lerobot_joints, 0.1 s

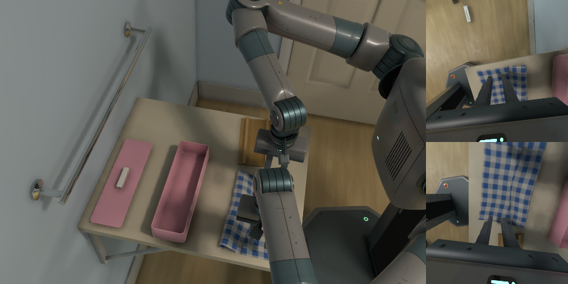R joints 105 19 -102 130 -84 76 36, 406 -25 58, 1 0 -100, 96 -29 1, 26. L joints 95 42 -92 129 93 -89 -20, 465 170 58, 0 0 -100, 96 -29 0, 27. Torso joints 582. Base. Camera 616 648 1057, -3 -62 -78, -100 3 2
{"right_j1.pos": 104.6, "right_j2.pos": 18.5, "right_j3.pos": -101.6, "right_j4.pos": 129.7, "right_j5.pos": -84.2, "right_j6.pos": 76.4, "right_j7.pos": 35.9, "right_grip.pos": 20, "left_j1.pos": 94.6, "left_j2.pos": 42.4, "left_j3.pos": -91.9, "left_j4.pos": 129.2, "left_j5.pos": 93.0, "left_j6.pos": -88.7, "left_j7.pos": -20.0, "left_grip.pos": 21, "t1.pos": 582.4, "forward.pos": 0.0, "left.pos": 0.0, "turn_left.pos": 0.0}

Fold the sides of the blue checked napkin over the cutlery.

{"right_j1.pos": 104.4, "right_j2.pos": 15.0, "right_j3.pos": -102.0, "right_j4.pos": 133.8, "right_j5.pos": -85.7, "right_j6.pos": 74.9, "right_j7.pos": 43.6, "right_grip.pos": 20, "left_j1.pos": 93.9, "left_j2.pos": 44.9, "left_j3.pos": -92.4, "left_j4.pos": 136.4, "left_j5.pos": 92.1, "left_j6.pos": -88.3, "left_j7.pos": -15.3, "left_grip.pos": 21, "t1.pos": 582.5, "forward.pos": 0.0, "left.pos": -0.1, "turn_left.pos": 0.0}
